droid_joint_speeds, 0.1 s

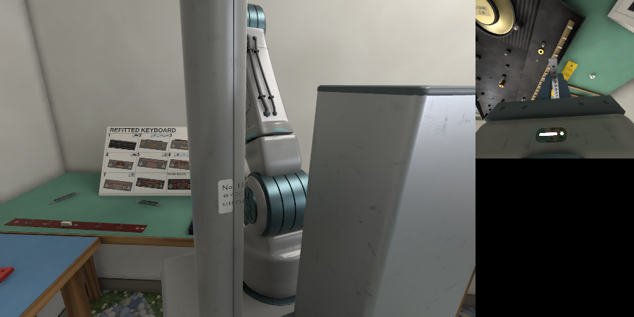R joints 0 27 3 120 -30 36 -70, 499 -40 79, 4 -27 -96, 99 13 1, 13. Torso joints 491. Base. Camera -277 202 445, 90 -32 -30, -34 -94 1

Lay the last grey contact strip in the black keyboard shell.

[-0.08, 0.06, -0.25, 0.21, 0.29, -0.05, 0.93, 1.00, 0.000, 0.000, 0.000, 0.00]
